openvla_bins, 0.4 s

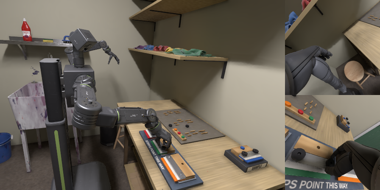R 113 273 803, -5 95 31, 100 7 -5, 16, tips 13 20 104, 13 60 105, 5 38 58, -8 35 52, -18 34 47. L -287 -314 1506, -6 95 31, -92 7 -39, 81, tips 13 10 103, 18 -89 104, 3 -90 105, -11 -90 102, -24 -88 86. Base. Camera 559, 6 -95 -31

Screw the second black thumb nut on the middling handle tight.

128 128 128 128 128 128 8 119 137 128 137 120 127 128 128 128 128 128 128 128 128 128 128 128 128 128 128 128 255 128 128 128 128 128 128 128 128 128 128 128 128 128 128 128 128 128 128
